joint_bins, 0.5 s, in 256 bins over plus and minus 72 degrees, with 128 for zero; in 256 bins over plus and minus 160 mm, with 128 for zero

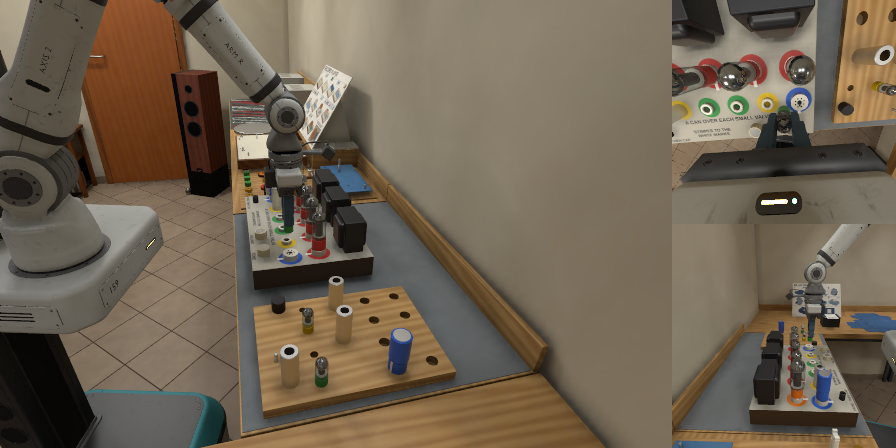R joints -16 21 120 -1 39 1, 484 120 148, 0 -1 -100, 26 -96 1, 19. Torso joints 507. Base. Camera 589 -606 532, 0 88 -48, 100 2 3

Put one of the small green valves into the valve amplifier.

102 131 123 128 130 154 0 128 128 128 128
